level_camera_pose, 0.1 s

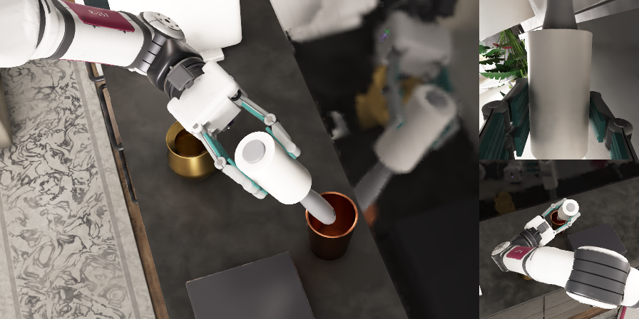R -5 805 479, 60 -5 -79, 72 -40 57, 50. Camera 1052, -4 86 52, 100 5 0
R499701370560495421572460557050

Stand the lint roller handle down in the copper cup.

R502708369563500423572465559041
